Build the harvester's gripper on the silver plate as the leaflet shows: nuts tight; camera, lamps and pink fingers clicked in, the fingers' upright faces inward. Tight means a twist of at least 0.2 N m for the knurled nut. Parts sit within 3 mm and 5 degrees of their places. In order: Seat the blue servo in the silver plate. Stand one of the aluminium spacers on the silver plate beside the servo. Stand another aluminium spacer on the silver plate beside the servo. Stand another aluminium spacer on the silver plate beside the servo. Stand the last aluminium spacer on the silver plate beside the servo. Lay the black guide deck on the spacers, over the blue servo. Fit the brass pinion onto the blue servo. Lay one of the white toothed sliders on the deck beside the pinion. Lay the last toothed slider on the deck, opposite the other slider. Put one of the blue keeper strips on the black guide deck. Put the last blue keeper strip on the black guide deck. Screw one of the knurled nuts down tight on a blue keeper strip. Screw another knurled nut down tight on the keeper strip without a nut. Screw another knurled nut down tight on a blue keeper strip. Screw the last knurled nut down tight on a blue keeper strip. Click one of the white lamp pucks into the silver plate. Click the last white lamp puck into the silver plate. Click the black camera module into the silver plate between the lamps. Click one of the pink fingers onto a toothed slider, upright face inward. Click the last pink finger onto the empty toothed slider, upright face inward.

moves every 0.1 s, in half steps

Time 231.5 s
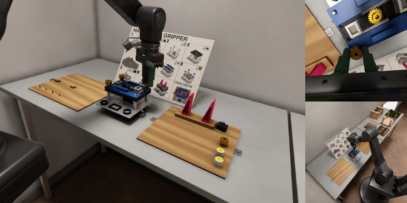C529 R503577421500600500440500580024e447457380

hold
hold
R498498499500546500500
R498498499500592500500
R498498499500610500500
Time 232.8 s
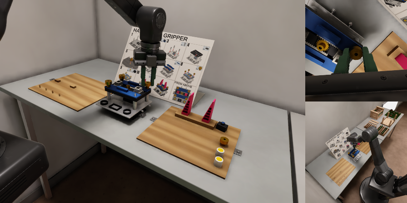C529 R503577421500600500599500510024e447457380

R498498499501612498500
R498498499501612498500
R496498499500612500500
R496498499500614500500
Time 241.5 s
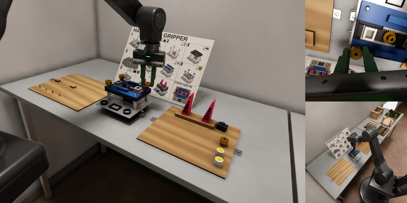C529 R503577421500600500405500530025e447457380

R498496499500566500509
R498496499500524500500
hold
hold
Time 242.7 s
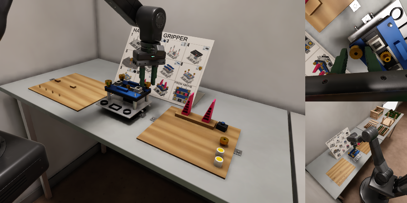C529 R503577421500600500415500447034e446457380

R499498498500388500500
R498498499500388500500
R498498499500388500500
R498498499500388500500
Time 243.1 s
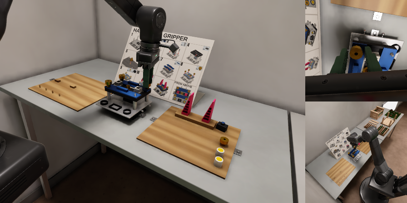C529 R503577421500600500482500402034e447457380

R496498499500388500500
R498500499500388500500
R498498499500388500500
R499498498500388500500
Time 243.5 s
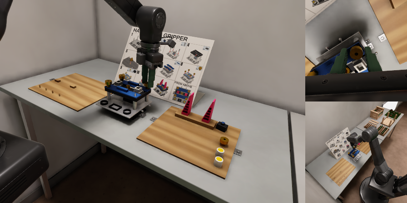C529 R503577422500600500561500421034e447457380

R499498498500388500500
R498498499500388500500
R498498499500388500500
R496498499500388500500
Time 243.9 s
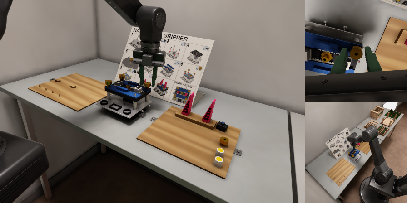C529 R503577422500600500600500492034e447457380

R497498497500388500500
R498498499500388500500
R498498499500388500500
R498500499500388500500
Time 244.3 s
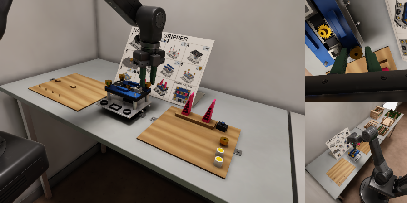C529 R503577422500600500573500568034e446457380

R499498498502388501500
R499498498502388501500
R498498499500388500500
R498498499501388498500
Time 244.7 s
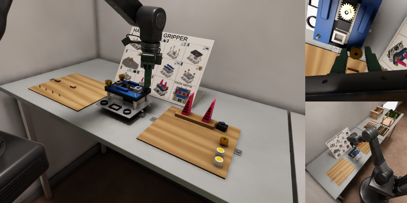C529 R503577422500600500498500600034e447457380

R498498499500388500500
R499498498500396500466
R498500499500432500500
R498498499500472500500
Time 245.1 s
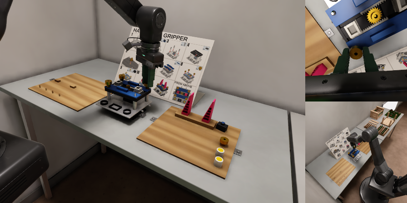C529 R503577421500600500441500581025e447457380

hold
hold
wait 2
R496498499501544498500
R496498499501588498500
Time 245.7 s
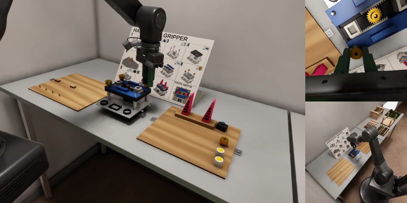C529 R503577421500600500450500587024e446457380

R496498499500606500500
R498498499500608500500
R498498499500608500500
R498498499500608500500
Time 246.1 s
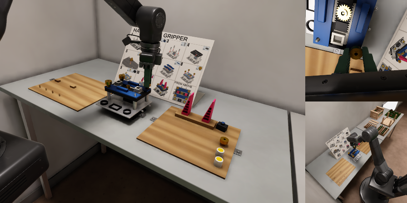C529 R503577421500600500527500596024e446457380

R498498499500608500500
R498498499500608500500
R498498499500608500500
R498498499500606500500
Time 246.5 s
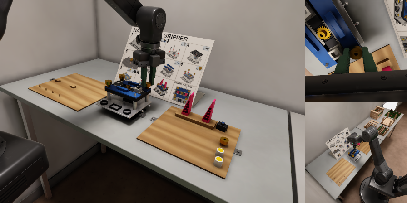C529 R503577421500600500588500547024e447457380

R498498499501590498500
R498498499501574498500
R498498499500568500500
R498498499500484500500
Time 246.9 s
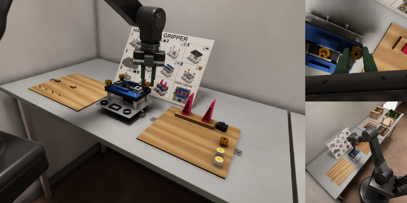C529 R503577422500600500600500491025e447457380

hold
hold
hold
hold
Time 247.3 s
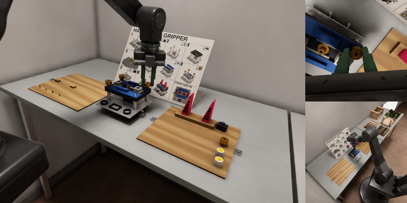C529 R503577422500600500599500510024e447457380

R499498498500532500500
R499498498500566500500
R497498497500582500500
R498498499500584500500
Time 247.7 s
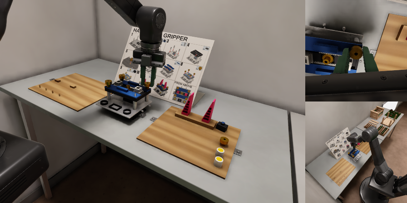C529 R503577421500600500594500466026e447457380

R498498499500582500500
R498498499500582500500
R497498497500582500500
R498498499500580500500
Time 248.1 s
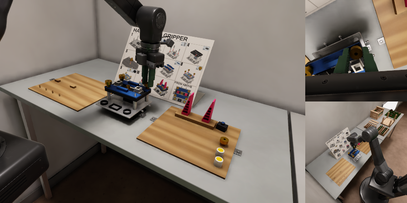C529 R503577421500600500558500419025e447457380

R498498499500582500500
R498498499500576500508
R496498499501548498500
R498498499501518498500
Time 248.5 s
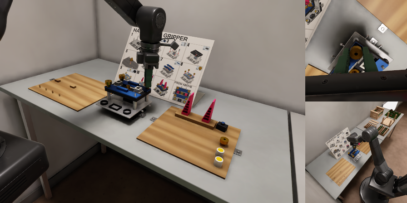C529 R503577421500600500518500402028e447457380

R498498499500504500500
R499498498500496500500
R499498498500468500500
R496498499500440500500
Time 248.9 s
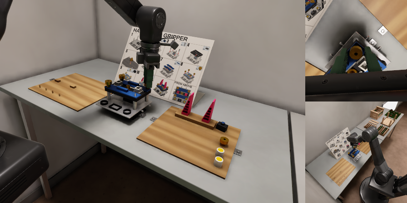C529 R503577421500600500533500406034e447457380

R496500499500426500500
R498498499500424500500
R499498498500424500500
R499498498500430500500
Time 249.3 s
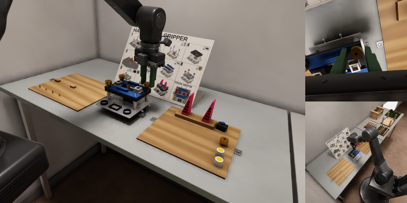C529 R503577421500600500578500437034e447457380

R498498499500456500500
hold
hold
hold
R499482496500498500508
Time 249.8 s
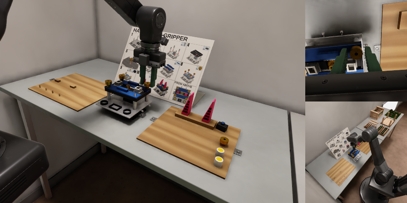C529 R503577421500600500585500448034e447457380

R504464493500496500500
R521460479501488498500
R540470466500476500500
R558484453500466500500
